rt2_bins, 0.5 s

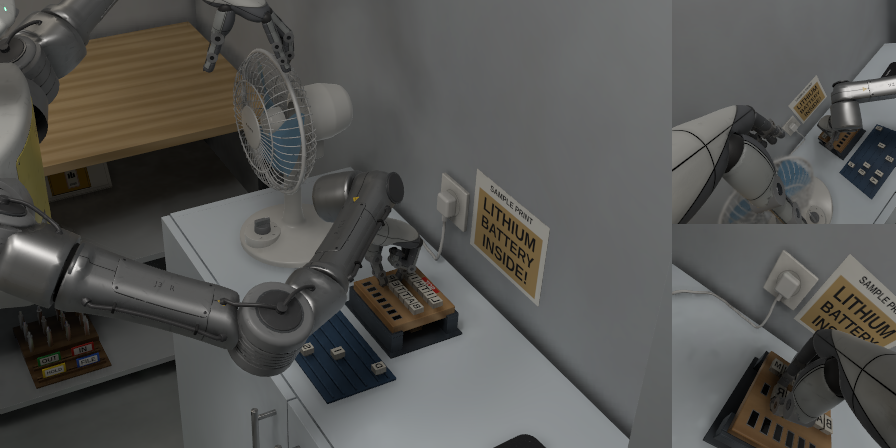R 695 46 872, 1 0 -100, 96 29 0, 6, tips 16 35 134, 17 65 135, 7 48 67, -11 46 60. L 464 144 1248, 0 0 -100, -100 0 0, 104, tips 9 10 133, 25 -112 135, 6 -113 135, -11 -113 131. Base. Camera 355 -1420 1990, 13 82 -56, 99 -16 1

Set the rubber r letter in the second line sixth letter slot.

0 128 128 128 128 128 128 234 126 112 133 126 142 133 128 128 128 128 128 128 128 128 128 128 128 128 0 128 128 128 128 128 128 128 128 128 128 128 128 128 128 128
